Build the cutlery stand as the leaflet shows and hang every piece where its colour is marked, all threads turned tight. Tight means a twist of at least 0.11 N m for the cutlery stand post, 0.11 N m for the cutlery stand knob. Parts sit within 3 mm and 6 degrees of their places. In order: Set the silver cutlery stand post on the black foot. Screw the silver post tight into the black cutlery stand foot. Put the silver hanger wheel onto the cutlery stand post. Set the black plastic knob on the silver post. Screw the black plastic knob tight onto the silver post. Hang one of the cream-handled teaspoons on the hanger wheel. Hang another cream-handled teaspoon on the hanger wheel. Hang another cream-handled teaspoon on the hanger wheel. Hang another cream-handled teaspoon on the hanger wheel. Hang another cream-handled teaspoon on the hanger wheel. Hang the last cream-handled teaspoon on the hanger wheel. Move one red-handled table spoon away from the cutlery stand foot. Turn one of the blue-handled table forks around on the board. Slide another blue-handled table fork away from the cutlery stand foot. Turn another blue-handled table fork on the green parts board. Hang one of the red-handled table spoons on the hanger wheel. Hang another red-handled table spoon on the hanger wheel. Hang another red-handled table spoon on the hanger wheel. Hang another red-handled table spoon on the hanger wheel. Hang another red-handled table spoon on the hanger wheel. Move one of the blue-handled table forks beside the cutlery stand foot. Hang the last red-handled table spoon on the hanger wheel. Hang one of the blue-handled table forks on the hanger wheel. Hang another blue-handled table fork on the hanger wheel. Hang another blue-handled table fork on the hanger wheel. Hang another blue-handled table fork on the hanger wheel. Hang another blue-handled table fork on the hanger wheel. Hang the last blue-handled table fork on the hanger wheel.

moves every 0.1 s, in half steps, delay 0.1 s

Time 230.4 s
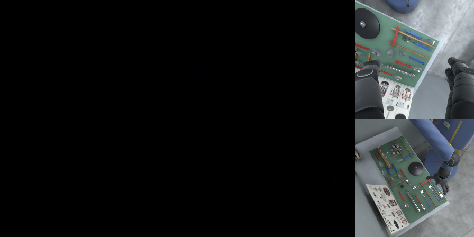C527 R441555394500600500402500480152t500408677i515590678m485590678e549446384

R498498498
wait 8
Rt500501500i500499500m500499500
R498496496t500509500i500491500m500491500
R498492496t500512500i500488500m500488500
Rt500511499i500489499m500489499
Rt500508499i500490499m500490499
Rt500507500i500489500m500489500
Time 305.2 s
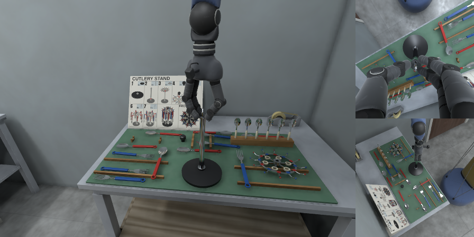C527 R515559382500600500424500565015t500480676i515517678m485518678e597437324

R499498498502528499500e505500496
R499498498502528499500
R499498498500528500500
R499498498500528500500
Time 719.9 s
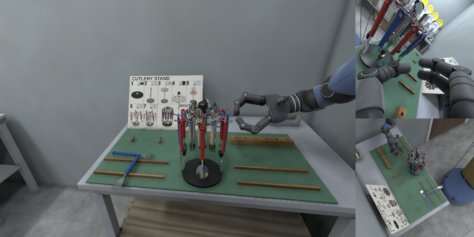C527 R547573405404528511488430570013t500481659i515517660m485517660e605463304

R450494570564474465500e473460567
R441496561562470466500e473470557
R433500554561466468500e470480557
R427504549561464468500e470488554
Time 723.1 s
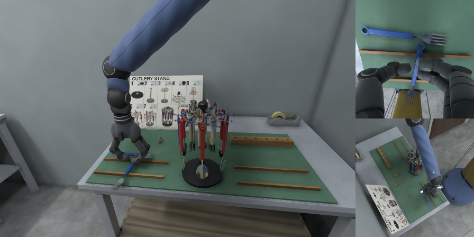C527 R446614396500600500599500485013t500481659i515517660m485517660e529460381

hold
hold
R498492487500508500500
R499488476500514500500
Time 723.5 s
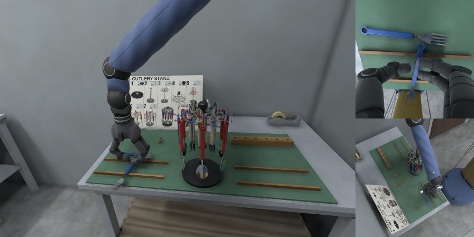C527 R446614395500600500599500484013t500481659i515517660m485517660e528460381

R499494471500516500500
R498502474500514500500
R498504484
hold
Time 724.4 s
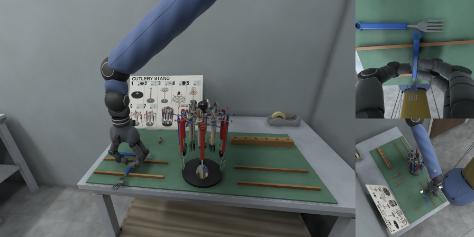C527 R446615390500600500597500474013t500481659i515517660m485517660e531462380

R499504498
R499504498
R499504498
R497504500
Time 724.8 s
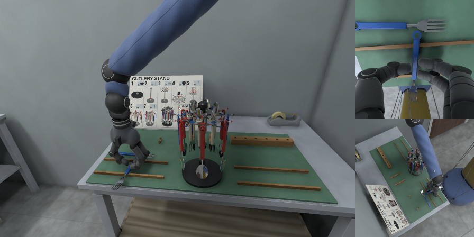C527 R446616390500600500597500474013t500481659i515517660m485517660e531463380

R497504500
R499506498
R499506498
R499504498
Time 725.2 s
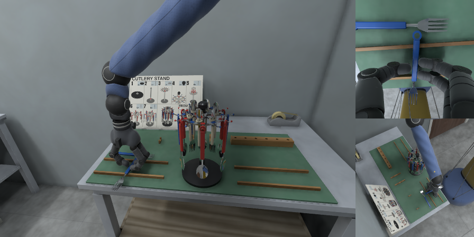C527 R446618390500600500597500474013t500481659i515517660m485517660e530464380

hold
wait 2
Rt500505500i500495500m500495500
hold
Rt500505500i500495500
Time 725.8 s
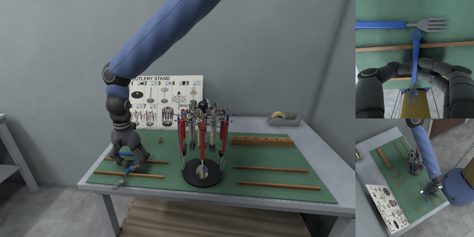C527 R446618390500600500597500474012t500482659i515516660m485516660e530465380

Rt500500498i500500499m500500499
Rt500502497i500498498m500498498
Rt500504496i500497497m500497497
hold
Rt500503499i500497499m500497499
Rt500502500i500499500m500499500
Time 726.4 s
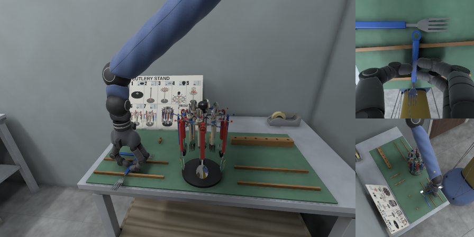C527 R446618390500600500597500474007t500484657i515514659m485514659e530465380

hold
R499496498i500499500m500499500
R499498498
Ri500498500m500498500
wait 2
Rt500502499i500498499
Rt500503499m500498499
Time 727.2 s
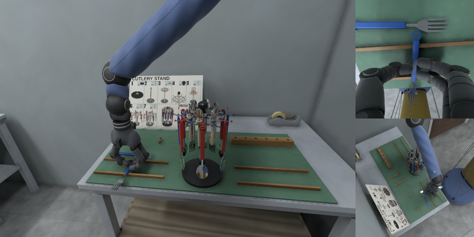C527 R446618390500600500597500474006t500485658i515513660m485513659e530465380

R497494500
R497478500t500504499i500497499m500497499
R499462498t500505498i500496499m500496499
R499456498i500496498
R498462497t500505497i500495498m500495498
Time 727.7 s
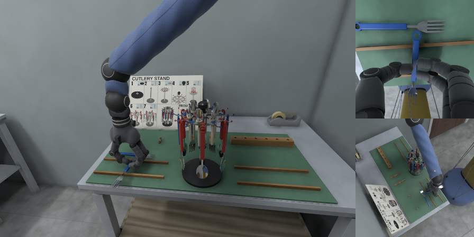C527 R446614390500600500597500474006t500485659i515513660m485513660e531462380

R496474498
R497486500
R497494500
hold
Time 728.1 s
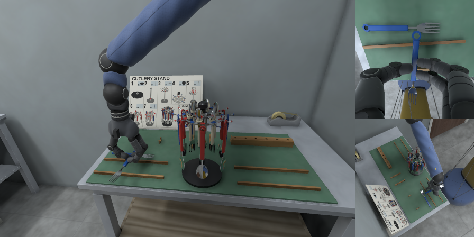C527 R446608390500600500597500474006t500485659i515513660m485513660e533458380

hold
R504492509500510500500
R512488523500524500500
R523480545501540502500
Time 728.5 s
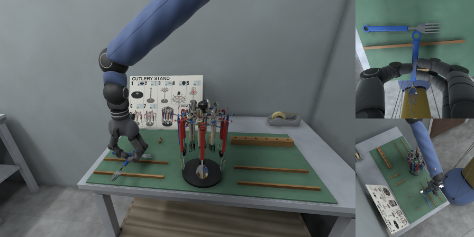C527 R447608391500600500596500471006t500485659i515513660m485513660e533458380

R534474562502554503500
R542468576504566502500e543492481
R547466584504574502500e539492481
R546466583504576505500e541500477
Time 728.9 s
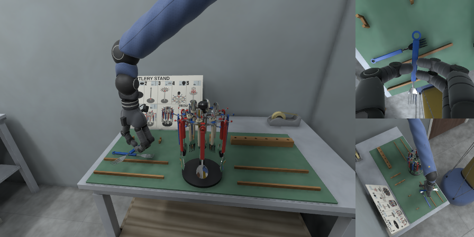C527 R454603404499600502578502437006t500485659i515513660m485513660e541457376

R553466578505576506500e545504474
R563468568508574507500e555506467
R574470562508574507500e563504461
R582470556507576510500e564508455
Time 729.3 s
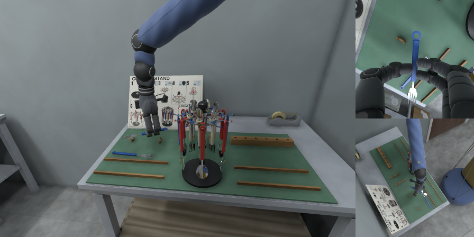C527 R466596421496600506531507405006t500485659i515513660m485513660e551456370

R582470551507576512500e566510451
R585472544508574514500e566508448
R590474538508574514500
R595472527507574517500
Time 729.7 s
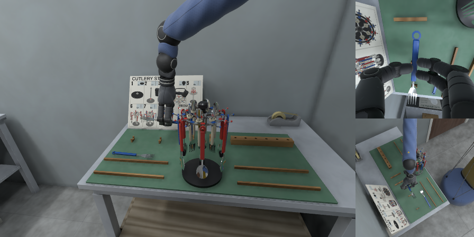C527 R484590433493599513473511404006t500485659i515513660m485513660e565457360

R597474513507574520500
R598476505508572521500
R599476499508572524500e579514404
R596480489507570527500e575512400
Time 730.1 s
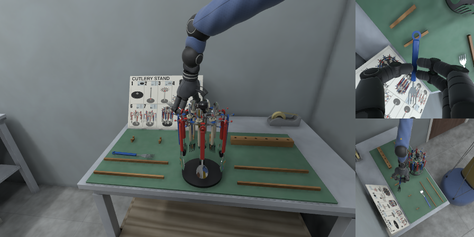C527 R506585438489597523425508434006t500485659i515513660m485513660e582460343

R595478480509570528500e575512390
R592482467508568531500e572512382
R589482456506566535500
R586482449507566540500
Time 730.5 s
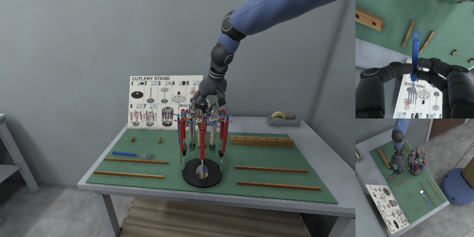C527 R527581434484592535402491481006t500485659i515513660m485513660e598462320

R583484441508566541500
R574486435507562542500
R567488426506560545500
R557490418506558548500
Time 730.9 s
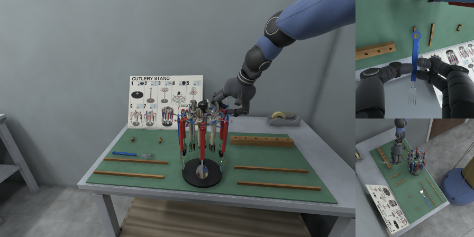C527 R545578422478585548412462528006t500485659i515513660m485513660e610463291

R549492412505556551500
R540494406506554555500
R530494406506552555500
R519498401506550558500
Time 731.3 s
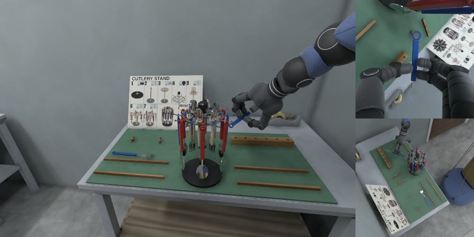C527 R556576404472574562452434557006t500485659i515513660m485513660e616458262

R507500398506546562500
R493502400506542562500
R485506402506538565500
R471508404506536568500
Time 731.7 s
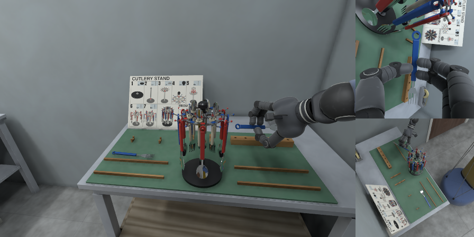C527 R559575383467558574507423563006t500485659i515513660m485513660e617451243

R461510407505532571500
R449512414506528572500
R441516420506524572500e497556522
R432522431505520574500e493580540
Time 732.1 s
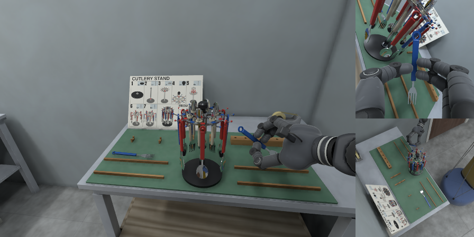C527 R552576364462537585559440553006t500485659i515513660m485513660e616453239

R424522444505516574500
R421522457507512570500
R423518473507510560500
R435510496505506544500
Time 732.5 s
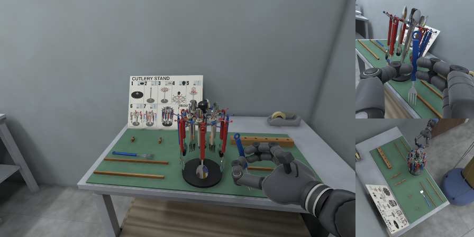C527 R538580352460514590588480543006t500485659i515513660m485513660e614470246

R451502514505502526500
R468496521504502512500
R480496520
R490496510
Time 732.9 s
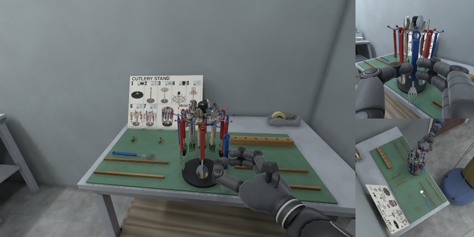C527 R528581354460503592592499540006t500485659i515513660m485513660e610484252

hold
hold
R496488501
R494480505
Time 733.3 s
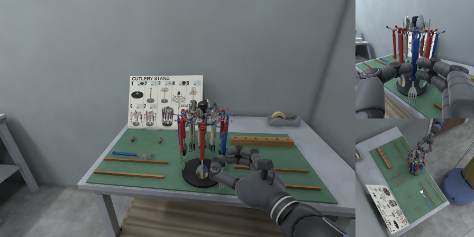C527 R527581355461503592592499539006t500485659i515513660m485513660e610484252

R491478512497498500500
R491480514
R492486516
R489496516e498504514
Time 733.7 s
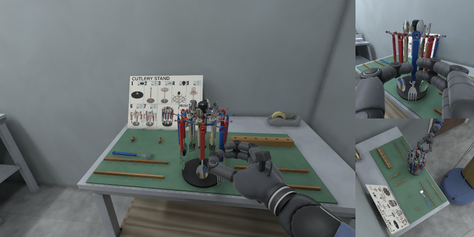C527 R526577358460504592592499540006t500485659i515513660m485513660e611481252

R489500518
R489502518
R491504512
R493502508
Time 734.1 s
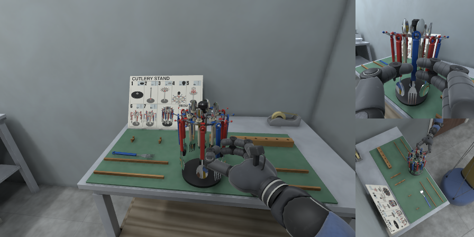C527 R524577362460504592592499540006t500485659i515513660m485513660e611483255

R497500502
hold
R499498498
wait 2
R500498500503496500500t500505497i500496498m500497498
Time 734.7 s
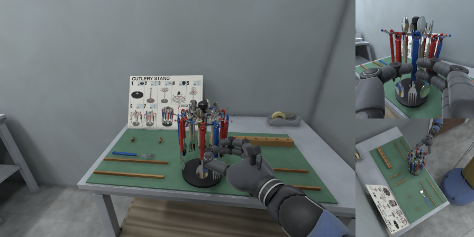C527 R523578363460504592592499540006t500485659i515513660m485513660e610484255

R506500501504490502500i500497499
R512498506501480502500t500504498m500497499
R518496511500472500500
R523496518500462500500
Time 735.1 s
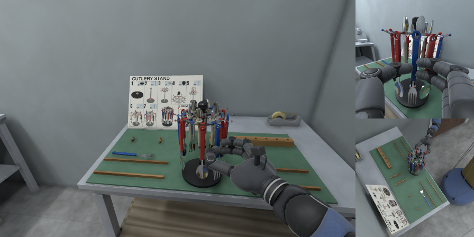C527 R525578364453502588588500547006t500485659i515513660m485513660e611482256

R525498524500454500500
R529496529500448500500
R527496533500446500500e500490547
R525496537499444498500
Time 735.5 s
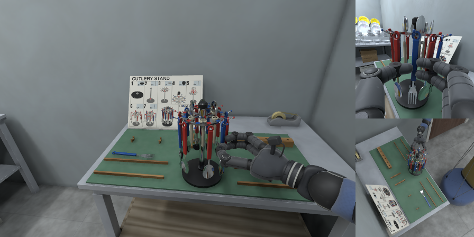C527 R530578368428501569569499572006t500485659i515513660m485513660e612477258

R520496540499444498500
R515496536499448498500
R510494537499450498500
R504494532499458498500
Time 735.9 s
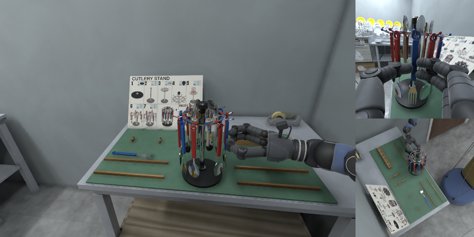C527 R534579375407501536536499593006t500485659i515513660m485513660e610478273

R500494527500466500500e477524567
R499496518500476500500e482520546
R497496510500484500500e489514528
R496498498499498498500e497508502
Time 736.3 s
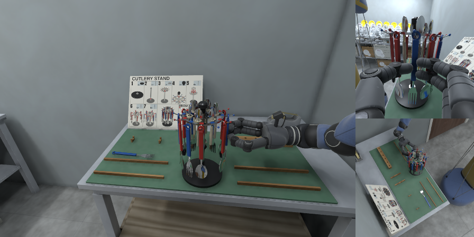C527 R536579380401501511511500599006t500485659i515513660m485513660e607481286

R496500491499508498500
R498498491502508499500
R496496495500504500500
hold
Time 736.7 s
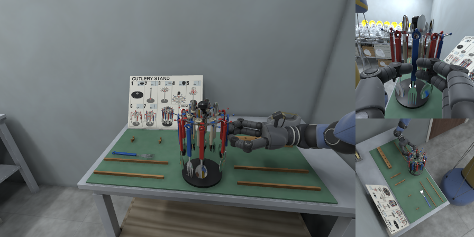C527 R535579380401502513513499599006t500485659i515513660m485513660e607481285

hold
R500500500
R503500500
R502498499500498500500
